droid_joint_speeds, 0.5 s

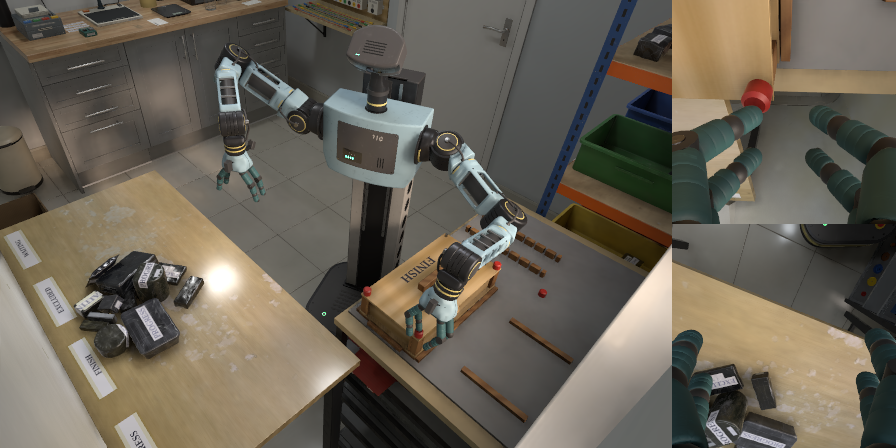R joints -4 122 13 126 -60 78 127, 361 -306 1006, 0 0 -100, 0 100 0, 112, tips 19 -66 131, 19 66 131, -19 66 131, -19 -66 131. L joints 61 54 -46 81 -107 89 86, 583 342 934, 28 -16 -95, 39 92 -4, 32, tips 19 25 131, 19 -23 130, -19 -25 131, -19 25 131. Torso joints 642. Base. Camera 1281 399 1850, -70 -29 -65, -41 91 3

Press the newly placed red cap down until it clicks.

[0.05, -0.03, -0.03, 0.02, -0.01, 0.01, 0.00, 0.00, 0.000, 0.000, 0.000, 0.000, 0.000, 0.000, 0.000, 0.000, 0.000, 0.000, 0.000, 0.000, 0.09, 0.02, 0.03, 0.06, 0.04, 0.13, 0.04, 0.66, 0.000, 0.000, 0.000, 0.000, -0.002, 0.001, 0.000, 0.000, 0.000, 0.000, 0.000, 0.000, 0.001, 0.000, 0.000, 0.000]
